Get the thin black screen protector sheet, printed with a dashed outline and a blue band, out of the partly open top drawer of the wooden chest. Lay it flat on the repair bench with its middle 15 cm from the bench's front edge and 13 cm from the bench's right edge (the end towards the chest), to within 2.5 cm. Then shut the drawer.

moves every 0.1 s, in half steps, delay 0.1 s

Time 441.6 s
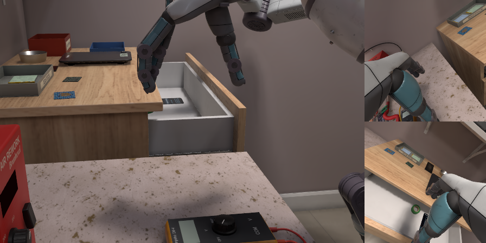C518 R512518557500600500401500485119t521486652i530630654m506630655e577523651 L505533406501600500599499515119t522514652i530370654m506370654e612541358

hold
R499490502500500503500 L499500510500502500500t500497501i500503501m500504500
R497476503499500504500 L497502524500506500500t500493501i500507501m500507500
R496454507499500510500 L496504550500512500500t500490501i500510501m500510500
R494432510497500516500 L495506575500518500500t500489500i500510500m500511500
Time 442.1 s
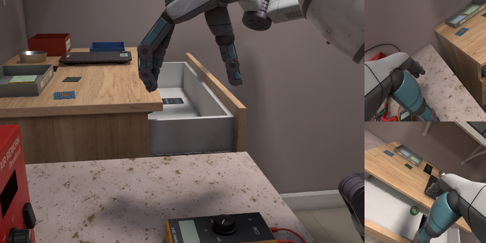C518 R511513558497600500401497485119t521486652i530630654m506630655e576522652 L504534411501600500599499510109t522507653i530378655m506377654e610542360

R494414513497500519500 L493506597500524500500t500490500i500510500m500511500
R493410515496500520500 L492506607500526500500t500490500i500510500m500511500
R491408513497500521500 L491508611501526498500t500494500i500504500m500505500
R491410513497500521500 L492508613503526500500t500494500i500504500m500505500
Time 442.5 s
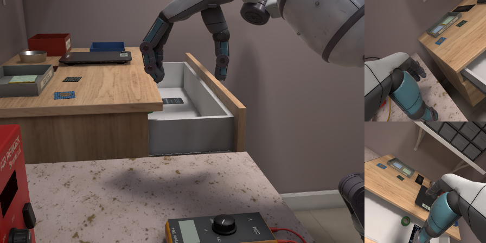C518 R509497560484599498402484485119t521486652i530630654m506630655e576517652 L503535430501600500600499495087t522496653i530389655m506389654e603544366

R492408512496500520500 L491508611502528501500t500498500i500500499m500501500
R492410512496500520500e487478494 L492508610502528501500t500490500i500506500m500504500
R491410513497500521500e485476490 L491508611501528498500t500499500i500501500m500501500
R491410513497500521500e487474491 L491508611501526498500t500497500i500504500m500502500
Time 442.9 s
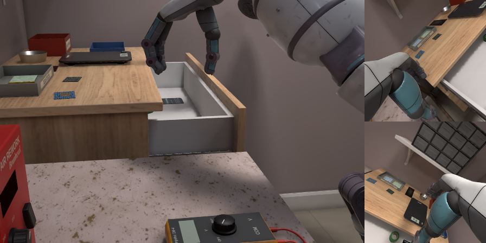C518 R507475563468595495406468486119t521486652i530630654m506630655e572510651 L501537456501600500596499472075t522488653i530393655m506392654e589548380

R491410513497500521500 L492508613502526501500t500503500i500499500
R494414513497500519500 L494508611502528501500
R494428510498500517500 L492506610503528500500i500499500
R493448508498500514500 L492506610503526500500e455498561
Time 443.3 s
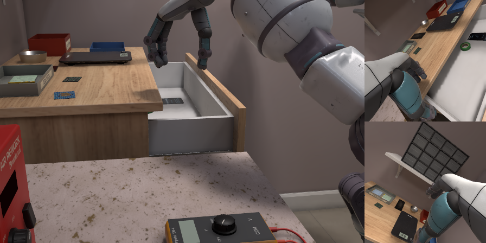C518 R505459566457590494411456487119t521486652i530630654m506630655e570505650 L500538477501600500590499456077t522491653i530393655m506393654e581549390

R496472505 L491510611502526501500
R499488502 L491508611502528501500
R500498500 L491508611503528500500
L492508610501526498500
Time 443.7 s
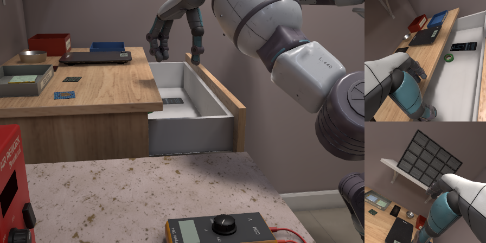C518 R504453566453588493413452487119t521486652i530630654m506630655e569502649 L498540501502600501579499439078t522491653i530393655m506393654e571548404

L492508610502526501500
L491506611502526501500
L492508610502526501500
L491506611502526501500
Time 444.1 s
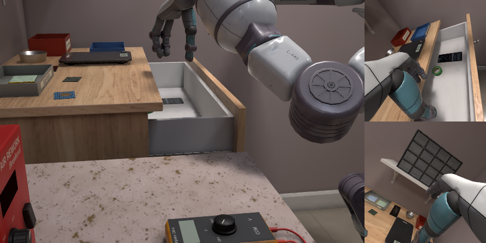C518 R504453566453588493413452487119t521486652i530630654m506630655e569502649 L496542524502600500566499425078t522491653i530393655m506393654e563547420

L491508611502526501500
L491508611503528500500
L492508610503528500500
L491506611502526501500
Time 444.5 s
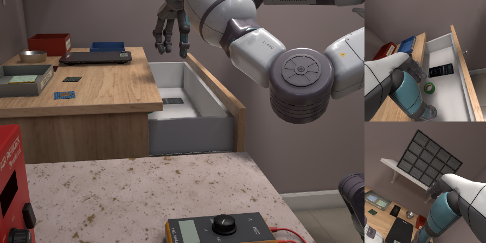C518 R504453566453588494413452487119t521486652i530630654m506630655e569502649 L494544551503600501548499412078t522491653i530393655m506393654e556543443

L491506611502526501500e474454573
L492510613502526501500e468426555
R500500500 L491512608502526501500e470410550
L491516608503526500500e476412561
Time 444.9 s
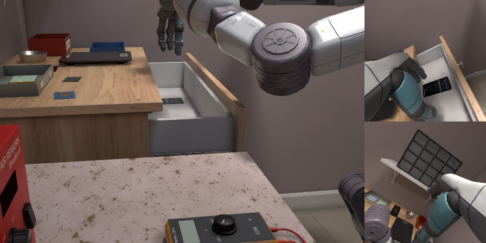C518 R504453566453588494413452487119t521486652i530630654m506630655e569503649 L493545572503600500532499405078t522491653i530393655m506393654e551534454

L490534597503524500500e484426561
L489560583503520500500e493446557
L487586558504514501500e496466541
L488602532e498482517
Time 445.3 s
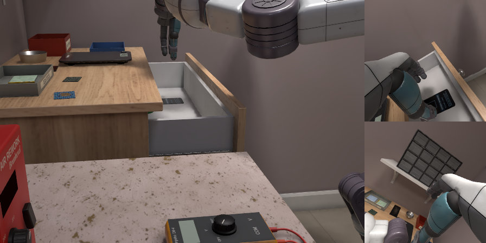C518 R504453566453588493413452487119t521486652i530630654m506630655e569503649 L492554591503600500516499401078t522491653i530393655m506393654e548518468

L489608509502502501500e499490502
L491604498e502510501
L493584496e506522500
L495560496
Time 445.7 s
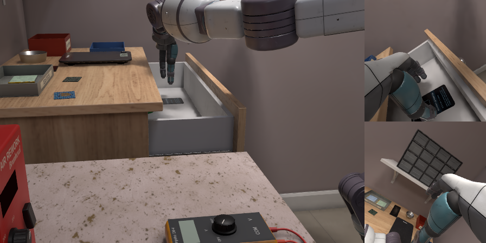C518 R504453566453588493413452487119t521486652i530630654m506630655e569503649 L490576594503600500513500401078t522491653i530393655m506393654e548516472

L498532499
hold
hold
hold
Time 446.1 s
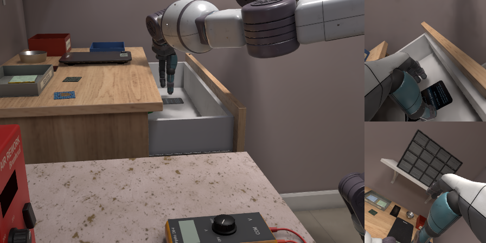C518 R504453566453588493413452487119t521486652i530630654m506630655e569503649 L489582594503600500514500401078t522491653i530393655m506393654e549520473

L498500499
hold
L498500499
hold
hold
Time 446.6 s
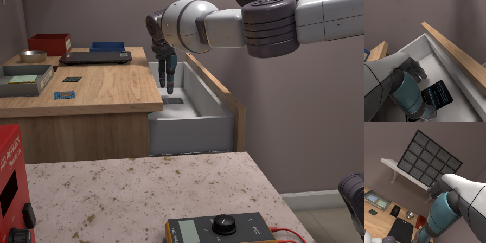C518 R504453566453588493413452487119t521486652i530630654m506630655e569503649 L489582593503600500514500401078t522491653i530393655m506393654e549520472

hold
L500508497
L498518496501500498500
L500526494
L500530497
L501530498
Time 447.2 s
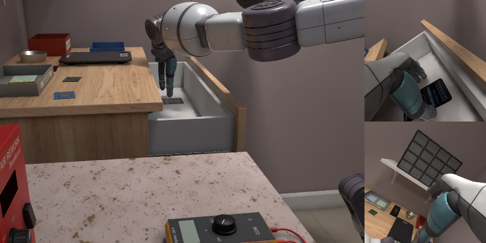C518 R504453566453588493413452487119t521486652i530630654m506630655e569503649 L489585593503600501514501401078t522491653i530393655m506393654e549523472

L501526498
L500518500
L500516500
L502514501
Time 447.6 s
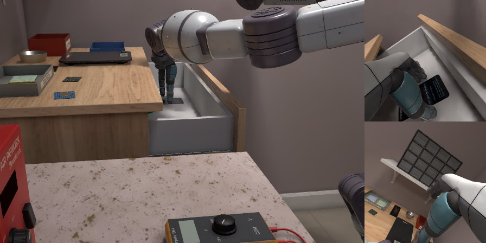C518 R504453566453588493413452487119t521486652i530630654m506630655e569503649 L489590592503600501514501401078t522491653i530393655m506393654e550525473

L500516500
L500516500
Lm500499500
L500516497500500500500
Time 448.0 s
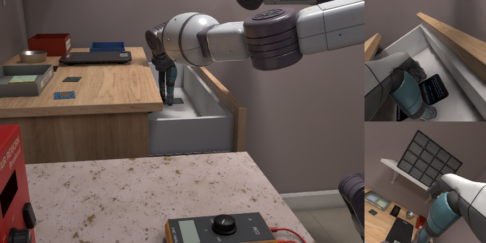C518 R504453566452588493413452487119t521486652i530630654m506630655e569503649 L489592593503600501514501401078t522491653i530393655m506394654e550526473

hold
Lm500498501
hold
Lt500499500i500501500m500499501
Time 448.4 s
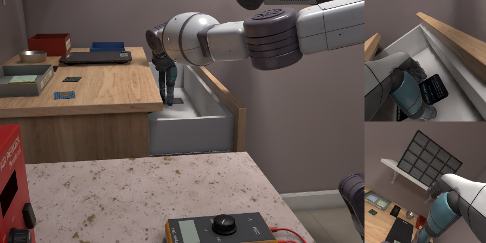C518 R504453566452588493413452487119t521486652i530630654m506630655e569503649 L489592593503600501514501401078t522491653i530393655m506393654e550526473

Lt500496500i500504500m500503501
Lt500492500i500507500m500507501
Lt500489500i500510500m500511500
Lt500487500i500511500m500512500
Lt500487500i500511500m500512500
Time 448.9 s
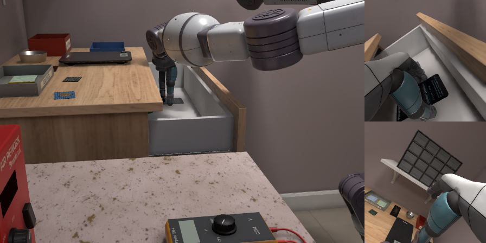C518 R504453566452588493413452487119t521486652i530630654m506630655e569503649 L489592593503600501514501401068t521489653i530401655m506399654e550526473

L499516502i500510500m500510500
Lt500488500i500505500m500505500
Lt500488500i500504500m500504500
Lt500493500m500504500
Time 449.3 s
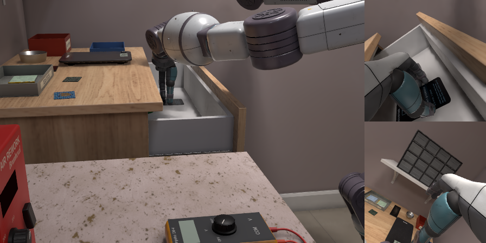C518 R504453566452588493413452487119t521486652i530630654m506630655e569503649 L489592592503600500514500401053t521484654i530411655m506409654e550526473

L500514500t500496499m500501500
Lt500491499i500504499m500503500
Lt501487498i500506498m500503499
Lt501487499i500505499
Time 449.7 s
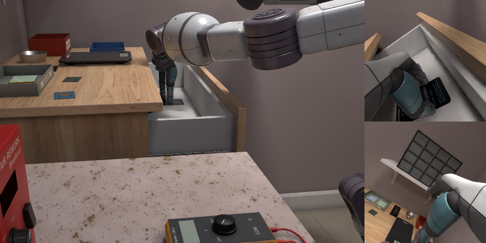C518 R504453566453588493413452487119t521486652i530630654m506630655e569503649 L489592593503600501514500401052t521484653i530414654m506409654e550526473

L500516500
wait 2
L498502499
L500486500501500498500
L502458501502500491500
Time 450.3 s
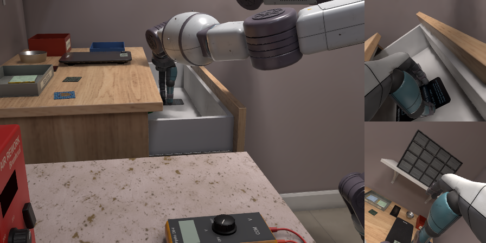C518 R504454566453588493413452487119t521486652i530630654m506630655e569503649 L489591593503600501514500401052t521483653i530413655m506408654e550526473

L506432500503500481500
R503498500 L507412498505500473500e490452515
L506402500505500470500e489434519
L504394501502500473500e493436520
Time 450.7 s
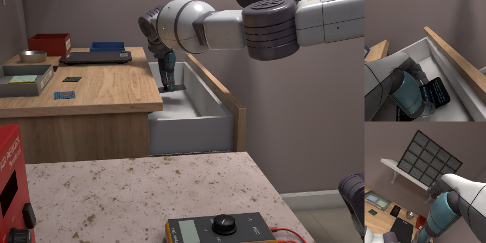C518 R504453566453588493413452487119t521486652i530630654m506630655e569503649 L491576592517598503514501401052t521483653i530413655m506408654e549521474

L513396498503500479500e490436505
L537410485501500487500e487444460
L560428467501500493500e486456419
L561456439500500497500
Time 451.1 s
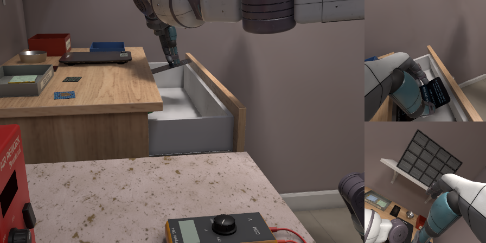C518 R504453567453588493413452487119t521486652i530630654m506630655e570503649 L499555590530595505514500401052t521483653i530413655m506408654e546506468

L545476412
L528492395500500500500
L519500389
L515502388500500500500
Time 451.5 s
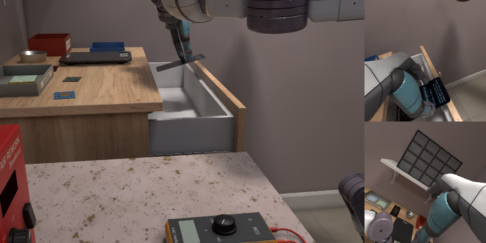C518 R504453567453588493413452487119t521486652i530630654m506630655e570503649 L505551573529596505514500401052t521483653i530413655m506408654e546505449

L515502388
L516502390499502502500e524504396
L516502390e528498397
L513502390e531502403
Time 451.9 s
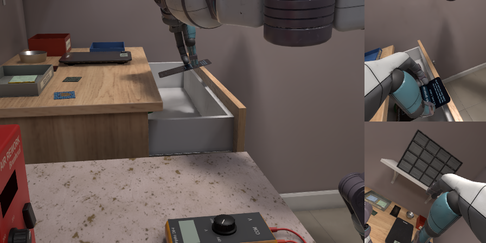C518 R504453566453588493413452487119t521486652i530630654m506630655e570503649 L508551550527596504514501401052t521483653i530413655m506408654e549507426

L513502390500500500500e536508407
L515504388499500502500e542504406
L515504388e545502409
L516502390499500502500e546502413
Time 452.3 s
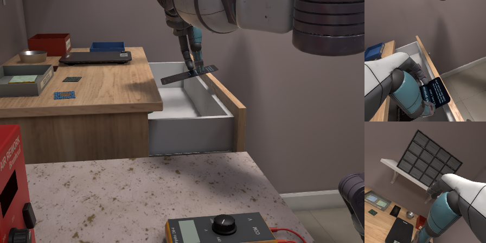C518 R504453566453588493413452487119t521486652i530630654m506630655e570502649 L511551527526597505514501401052t521483653i530413655m506408654e557507405

L515502391e551500414
L513500390499500502500
L515502388
L515502388499502502500e557502428
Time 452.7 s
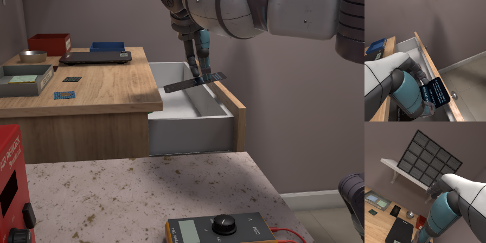C518 R504453566453588493413452487119t521486652i530630654m506630655e569503649 L514552504524597504514501401052t521483653i530413655m506408654e567508387

L515502391e559498432
L515500391499500502500e562498435
L515502391e561498439
L513502390e560494443
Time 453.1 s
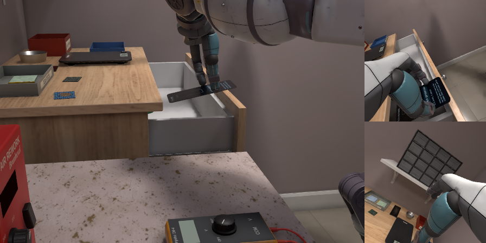C518 R504453566453588493413452487119t521486652i530630654m506630655e570503649 L518552478522597504514501401052t521483653i530413655m506408654e584508369

L512502391499500502500
L512500391
L509504392497500503500e558496458
L501508392497500503500e553494464
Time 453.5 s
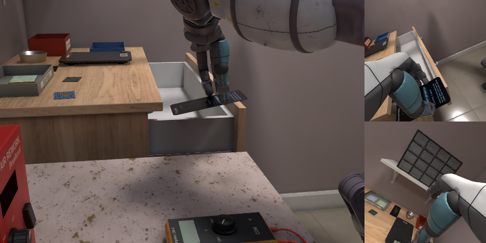C518 R504453566453588493413452487119t521486652i530630654m506630655e569503649 L520552457521598504514501401052t521483653i530413655m506408654e594508360

L492512393498500506500e549496468
L480518395498500509500e539500476
L470520397496502510500e531502482
L466522399498500511500e525504487
